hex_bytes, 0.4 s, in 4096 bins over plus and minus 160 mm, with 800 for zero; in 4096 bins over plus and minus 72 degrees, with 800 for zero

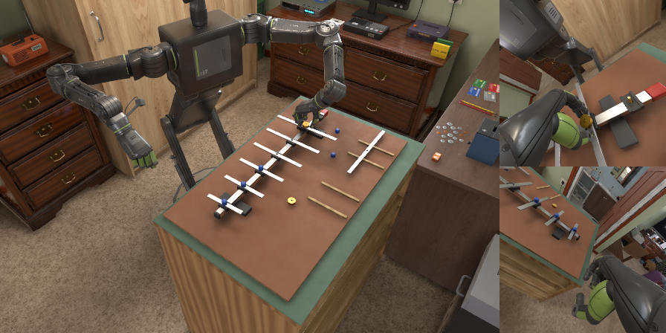R -368 913 953, 0 100 0, 76 0 -66, 15, tips 18 26 107, 17 68 107, 6 43 74, -10 40 66, -21 39 60. L 200 980 1242, 2 100 -1, 84 -2 -54, 30, tips 16 -25 124, 23 -70 126, 7 -70 125, -10 -43 56, -22 -42 51. Base. Camera 1926, -2 70 72, 100 3 0

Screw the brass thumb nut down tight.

8047FD7FD800800800D758008008008008008008008008008008008008008008008098007FF7FD8122FBABA7F680E80080D7FD80180080080080181083680A82A83F800800800
